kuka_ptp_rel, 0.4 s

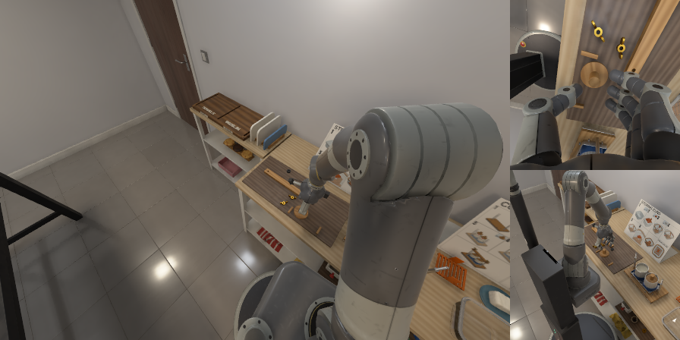R joints -45 25 -19 125 5 37 1, 437 206 104, 1 0 -100, 100 10 1, 44, tips 0 -34 176, 30 33 178, 0 32 178, -30 32 178. Torso joints 833. Base. Camera 2 198 836, 51 34 -79, 55 -83 0

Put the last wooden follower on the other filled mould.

PTP_REL {A1 2.18, A2 4.16, A3 2.46, A4 0.34, A5 3.79, A6 -5.26, A7 -0.71}
GRIP(43.4)
